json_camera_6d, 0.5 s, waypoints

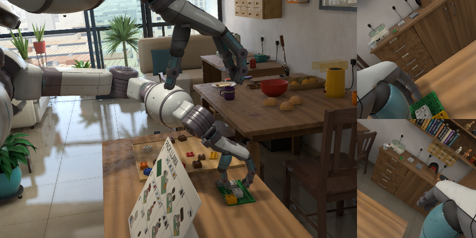R 52 -86 840, 7 95 30, 98 -13 18, 119, tips 21 -14 152, 30 130 154, 6 130 155. L 196 213 1358, 7 95 30, -99 11 -13, 42, tips 21 -27 153, 34 -89 154, 9 -89 154. Base. Camera 684, -7 -95 -30
{"right": {"position": [0.052, -0.086, 0.840], "rotation": [-0.206, -0.280, 0.938, 0.976, -0.130, 0.176], "gripper": 0.119, "thumb": [0.021, -0.014, 0.152], "index": [0.030, 0.130, 0.154], "middle": [0.006, 0.130, 0.155]}, "left": {"position": [0.196, 0.213, 1.358], "rotation": [0.155, 0.285, -0.946, -0.986, 0.110, -0.128], "gripper": 0.042, "thumb": [0.021, -0.027, 0.153], "index": [0.034, -0.089, 0.154], "middle": [0.009, -0.089, 0.154]}, "base": [0.000, 0.000, 0.000]}

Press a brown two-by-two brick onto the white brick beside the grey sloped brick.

{"right": {"position": [0.052, -0.086, 0.840], "rotation": [-0.206, -0.280, 0.938, 0.976, -0.130, 0.175], "gripper": 0.119, "thumb": [0.021, -0.014, 0.152], "index": [0.030, 0.130, 0.154], "middle": [0.006, 0.130, 0.155]}, "left": {"position": [0.131, 0.148, 1.471], "rotation": [0.185, 0.282, -0.941, -0.980, 0.122, -0.156], "gripper": 0.042, "thumb": [0.021, -0.028, 0.153], "index": [0.034, -0.088, 0.154], "middle": [0.009, -0.090, 0.154]}, "base": [0.000, 0.000, 0.000]}
